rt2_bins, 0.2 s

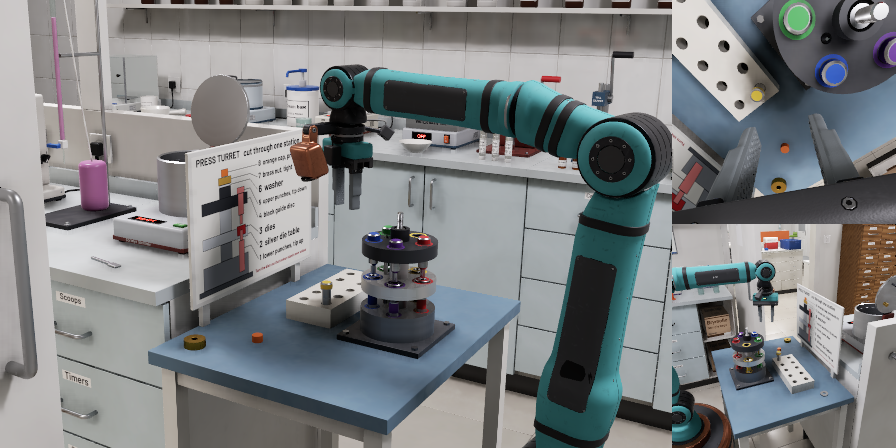R 529 36 1071, -1 0 -100, -98 21 1, 43. Camera -548 1196 1442, 67 -70 -26, -72 -69 1

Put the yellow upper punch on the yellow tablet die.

0 145 129 96 128 128 128 156
